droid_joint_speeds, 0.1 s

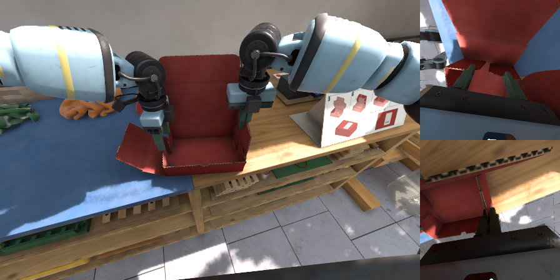R joints 130 30 -93 91 -83 91 -118, 548 -135 138, 0 0 -100, -1 -100 0, 2. L joints 143 18 -123 84 -63 71 -40, 556 111 89, -6 1 -100, 99 -8 -6, 64. Torso joints 340. Base. Head -5 49. Camera 211 -6 458, 66 -6 -75, -8 -100 0

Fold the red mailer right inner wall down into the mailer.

[0.00, 0.00, 0.00, 0.00, 0.00, 0.00, 0.00, 1.00, 0.01, 0.00, -0.01, 0.02, -0.01, -0.02, 0.05, 0.44, 0.000, 0.000, 0.000, 0.00, 0.00, 0.00]
